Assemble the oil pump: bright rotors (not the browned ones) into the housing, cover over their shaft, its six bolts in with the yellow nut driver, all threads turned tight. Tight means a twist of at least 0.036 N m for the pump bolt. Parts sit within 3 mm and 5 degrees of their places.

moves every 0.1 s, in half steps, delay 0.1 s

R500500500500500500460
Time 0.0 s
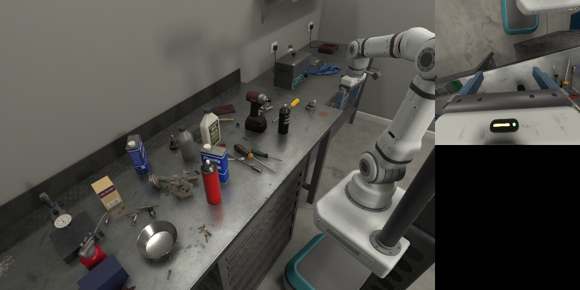C540 R627650483500600500420500440110e630567393

R494502507500506502460
R488506518497514503460
R474516537495528505460
R460526561492546509460
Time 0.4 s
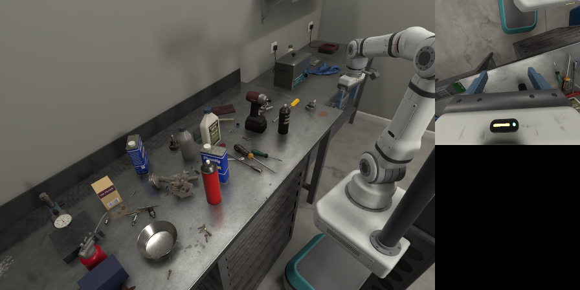C540 R626651485498600499417498445085e630567395

R444532582491564512461
R435538597488576516500
R429542604488580516500
R426542609488582518500
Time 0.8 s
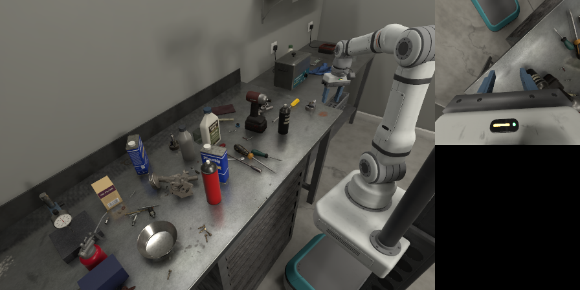C540 R614658502488599495402488488049e628568414

R425542611488584518500
R427542611488584518500
R427542611488584518500
R427540611488584518500
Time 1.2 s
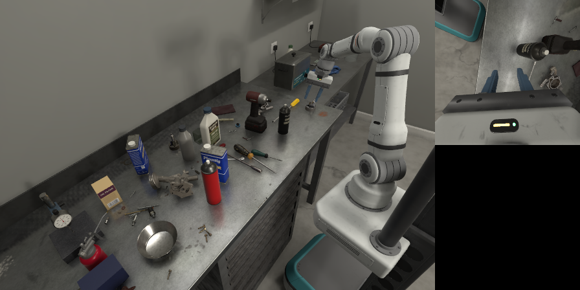C540 R600667524474597497413479544042e625574438

R427540611488584518500
R429540614488584518500
R429542614488584518500
R428540616488584516500
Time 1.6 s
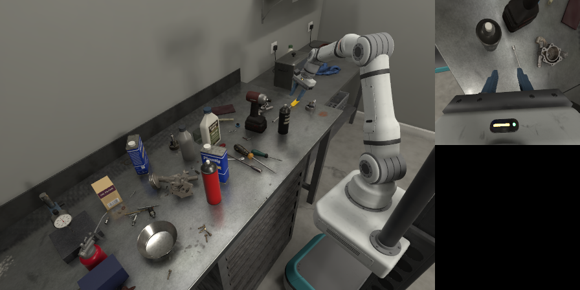C540 R586675547464593506455477586042e621583456

R431540614488584516500
R430540616490586516500
R433542615490586518500
R433540615490584518500
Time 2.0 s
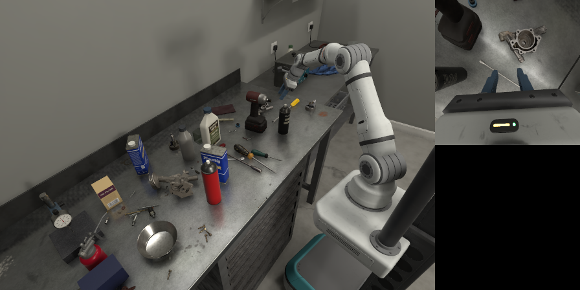C540 R572684570462590520513484598042e614596471

R436540611490580516500
R439538606491576514500
R451540588491566512500
R461542567494552511500
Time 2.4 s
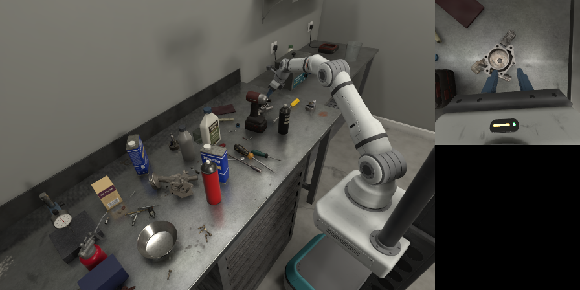C540 R558694593467588533567497574042e604619487

R476542544498534508500
R487540524501518504500
R496532509
R499522504500502500500
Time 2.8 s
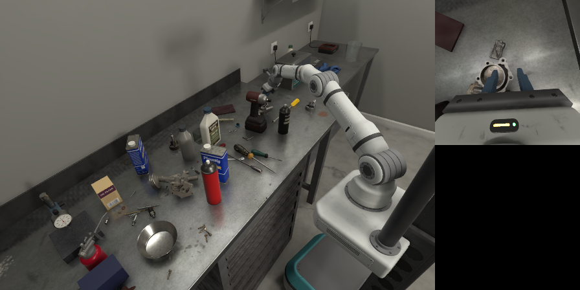C540 R555701599470588537578500562042e601629490

R502512502
R500506500
hold
hold
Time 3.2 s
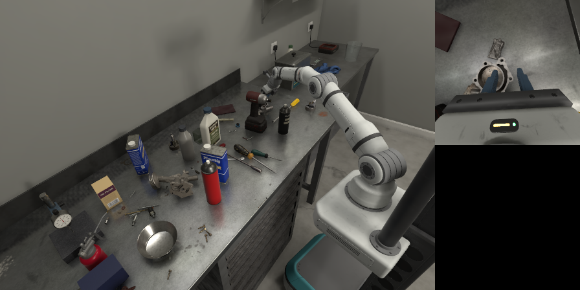C540 R555704600470588537578500562042e600631491

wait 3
R500506498
R500516498
R500528498500498498500
R500534498
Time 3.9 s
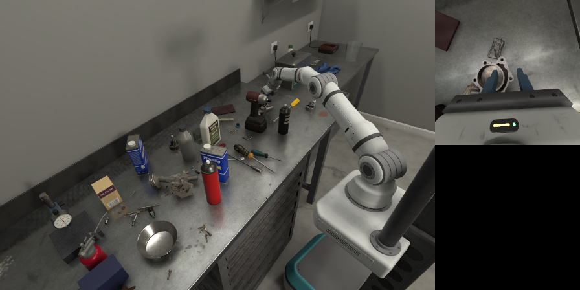C540 R555705599470588537578500562042e600631491

R500530498
R500520498
hold
R500502500
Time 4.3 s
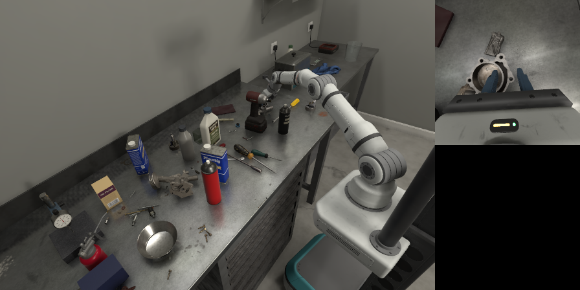C540 R555712599471588537578499563042e600633492

hold
R502500500500500500460
R500500500500500500460
R500498500500500500460
R500498498500500500467
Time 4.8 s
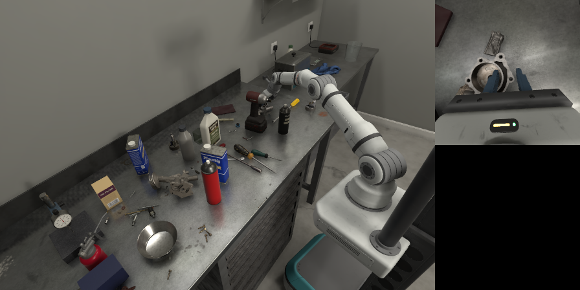C540 R555712599471588537578499563033e600634492

hold
hold
R500498500
hold
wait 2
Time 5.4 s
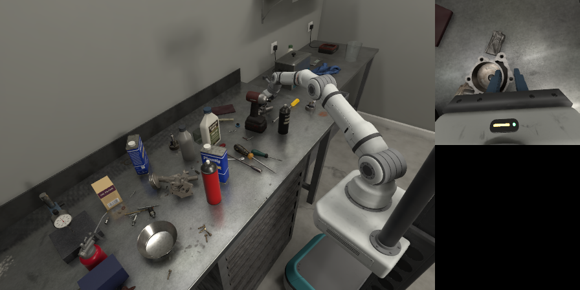C540 R555712599471588537578499563028e600633492

hold
R500496500
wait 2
R500492500
R500484500
R500474498
R502466498
R502468498498500502500
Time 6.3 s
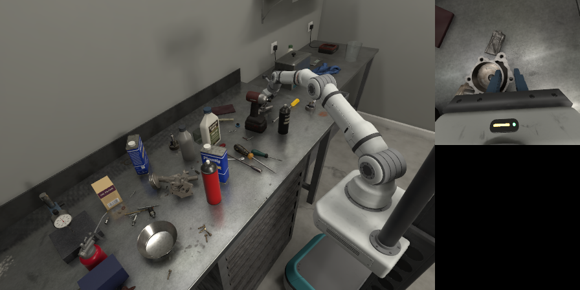C540 R555710599471588537578499563028e600632491

R502476498
R500486498
hold
hold
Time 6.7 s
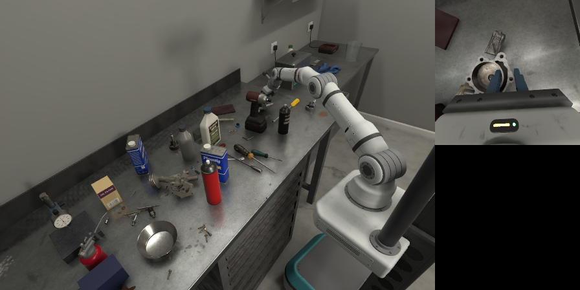C540 R555705599471588537578499563028e600631491

R500496500500500502500
hold
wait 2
R504486489500498500500
R510472480500496500500
